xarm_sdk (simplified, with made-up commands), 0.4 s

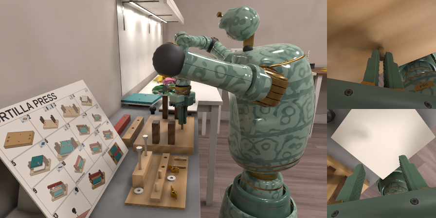R 389 -278 181, 1 0 -100, -58 -81 0, 56. L 364 50 66, -1 1 -100, -64 -77 0, 9. Base. Camera 318 975 397, 13 -95 -29, -99 -13 -1
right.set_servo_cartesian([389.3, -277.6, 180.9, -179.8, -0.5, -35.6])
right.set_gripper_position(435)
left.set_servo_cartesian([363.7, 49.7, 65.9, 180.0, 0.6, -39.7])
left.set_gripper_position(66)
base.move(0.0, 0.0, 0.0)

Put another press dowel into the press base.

right.set_servo_cartesian([389.4, -277.7, 180.9, -179.8, -0.5, -35.6])
left.set_servo_cartesian([363.2, 49.5, 60.1, 180.0, 0.6, -39.7])
left.set_gripper_position(0)
